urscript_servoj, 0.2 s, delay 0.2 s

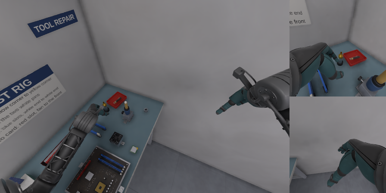R joints 83 22 -63 86 -126 91 -104, 638 -38 1162, -1 29 -96, 96 -26 -9, 96, tips 15 -12 123, 21 106 124, 4 106 125, -13 107 122. L joints -22 19 23 134 -4 -79 89, 413 489 928, 57 -6 -82, -10 -100 0, 22, tips 15 -21 124, 15 -73 125, 7 -43 74, -10 -40 66. Torso joints 364. Base. Camera 223 47 1526, 53 40 -75, 60 -80 0
servoj([1.4511, 0.3890, -1.0911, 1.5025, -2.1980, 1.5917, -1.8207]) # right
rq_move(0) # right
set_thumb([0.015, -0.012, 0.123]) # right
set_index([0.021, 0.106, 0.124]) # right
set_middle([0.004, 0.106, 0.125]) # right
set_ring([-0.013, 0.107, 0.122]) # right
servoj([-0.3753, 0.3358, 0.4062, 2.3314, -0.0717, -1.3819, 1.5509]) # left
rq_move(197) # left
set_thumb([0.015, -0.021, 0.124]) # left
set_index([0.015, -0.073, 0.125]) # left
set_middle([0.007, -0.043, 0.074]) # left
set_ring([-0.010, -0.040, 0.066]) # left
set_torso([0.364])
set_base([0.000, 0.000, 0.0000])

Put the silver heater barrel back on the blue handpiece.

servoj([1.4499, 0.3898, -1.0919, 1.5036, -2.1991, 1.5911, -1.8202]) # right
servoj([-0.3742, 0.3496, 0.4940, 2.1228, -0.0390, -1.2082, 1.5578]) # left
set_thumb([0.016, -0.021, 0.124]) # left
set_middle([0.006, -0.043, 0.074]) # left
set_ring([-0.010, -0.040, 0.065]) # left
set_torso([0.365])
